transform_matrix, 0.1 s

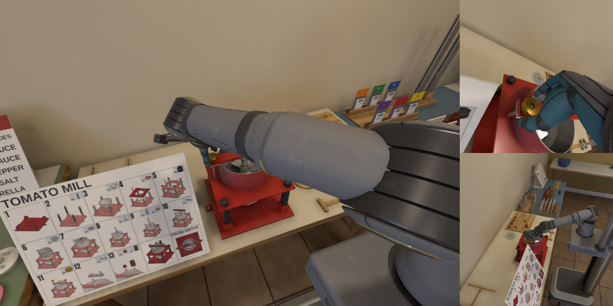R 463 312 1012, 0 0 -100, 84 -55 0, 29, tips 13 10 104, 13 68 106, 5 36 61. Base. Camera 40 370 1409, 71 -18 -68, -30 -95 -6
matrix: 0.550 0.835 0.003 0.463 0.835 -0.550 0.004 0.312 0.005 0.001 -1.000 1.012; gripper: 0.029; thumb: 0.013 0.010 0.104; index: 0.013 0.068 0.106; middle: 0.005 0.036 0.061
base: 0.000 0.000 0.000

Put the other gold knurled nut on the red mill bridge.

matrix: 0.550 0.835 0.004 0.463 0.835 -0.550 0.004 0.307 0.005 0.001 -1.000 1.039; gripper: 0.031; index: 0.013 0.070 0.106; middle: 0.005 0.036 0.062
